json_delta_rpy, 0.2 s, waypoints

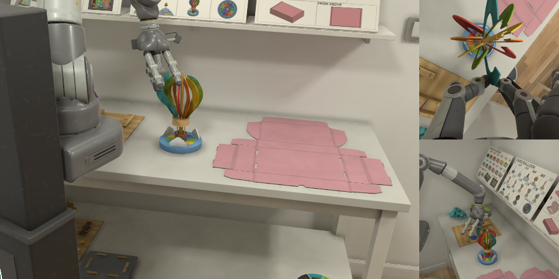R 519 82 228, -7 -22 -97, -56 -80 22, 0, tips 0 -8 174, 30 124 156, 0 11 177, -30 126 156. Base. Camera -609 -752 666, 80 45 -41, 51 -86 5

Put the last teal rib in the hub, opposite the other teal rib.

{"arm": {"position": {"x": 12.2, "y": -8.6, "z": 3.1}, "rotation": {"roll": 4.0, "pitch": 5.7, "yaw": 0.6}, "thumb": {"thumb_x": 0.0, "thumb_y": 12.7, "thumb_z": -6.4}, "index": {"index_x": 0.0, "index_y": -0.3, "index_z": 0.2}, "middle": {"middle_x": 0.0, "middle_y": -14.0, "middle_z": -5.9}, "ring": {"ring_x": 0.0, "ring_y": -0.3, "ring_z": 0.3}}, "base": {"forward": -0.1, "left": 0.0, "turn_left": 0.0}}
